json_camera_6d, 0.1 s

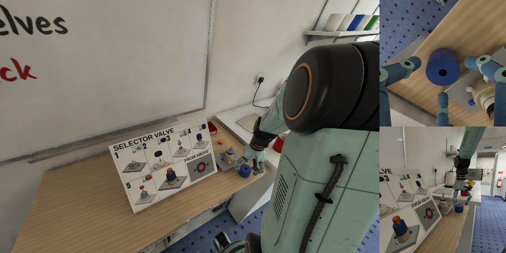R 284 201 630, -1 78 62, -65 -48 60, 70, tips 0 -43 146, 38 22 147, -37 22 146. Base. Camera 609, 0 -78 -63
{"arm": {"position": [0.284, 0.201, 0.630], "rotation": [-0.763, 0.399, -0.509, -0.647, -0.477, 0.595], "gripper": 0.070, "thumb": [0.000, -0.043, 0.146], "index": [0.038, 0.022, 0.147], "middle": [-0.037, 0.022, 0.146]}, "base": [0.000, 0.000, 0.000]}

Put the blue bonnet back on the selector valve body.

{"arm": {"position": [0.284, 0.211, 0.637], "rotation": [-0.763, 0.399, -0.509, -0.647, -0.477, 0.595], "gripper": 0.065, "thumb": [0.000, -0.038, 0.146], "index": [0.034, 0.020, 0.147], "middle": [-0.033, 0.019, 0.146]}, "base": [0.000, 0.000, 0.000]}
